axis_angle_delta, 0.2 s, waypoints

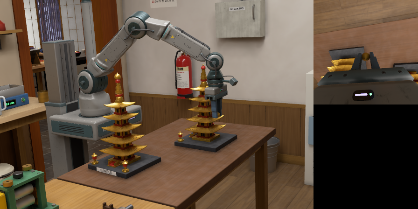R 643 114 179, 1 0 -100, -5 -100 0, 24. Base. Camera 1440 -1442 631, -56 80 -22, 82 57 -6

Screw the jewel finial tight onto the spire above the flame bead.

position: -6.7 6.1 16.0; rotation: 0.03 0.22 -0.98 0.1; gripper: 0.0
base: 0.0 0.0 0.0
